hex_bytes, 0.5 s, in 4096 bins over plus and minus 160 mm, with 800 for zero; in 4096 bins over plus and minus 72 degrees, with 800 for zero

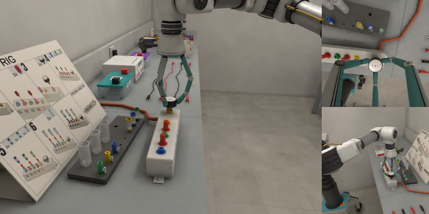R 30 293 697, 0 100 0, 51 0 86, 38, tips 0 -25 198, 22 13 198, -22 13 199. Camera 393, 0 41 91, 100 -1 0

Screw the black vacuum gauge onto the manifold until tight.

8028067FD7FF7FB5F0C328007218369198718596FB8AC85A
